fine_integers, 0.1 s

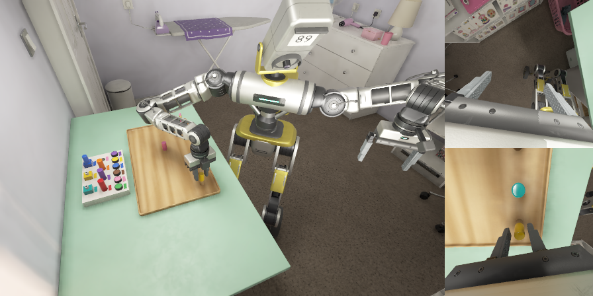R 314 -198 59, 0 0 -100, -77 63 0, 35. L 282 372 297, 0 0 -100, 0 -100 0, 110. Base. Camera 901 56 781, -71 -21 -67, -30 95 3
31401,-19764,5860,-13419,28389,8,3510,28214,37193,29702,31416,-1,2,11000,0,0,0

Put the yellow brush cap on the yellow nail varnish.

31366,-19671,5861,-13417,28389,17,10,28214,37195,29700,31417,-1,-1,11000,2,-3,0
